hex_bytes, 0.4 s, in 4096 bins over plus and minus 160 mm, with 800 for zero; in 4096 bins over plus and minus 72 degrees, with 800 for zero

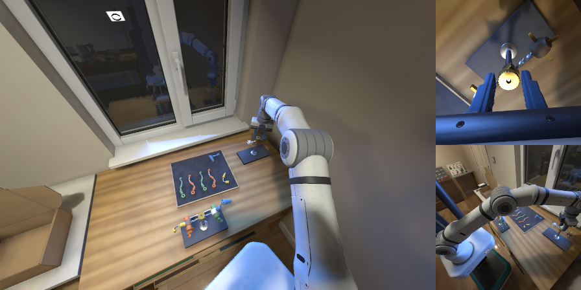R 234 586 605, 0 100 0, 96 0 -26, 33. Base. Head 52 47. Camera 1547, 0 73 68, 100 0 0

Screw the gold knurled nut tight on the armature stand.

8058028037FF8017F2FF3800800800800800
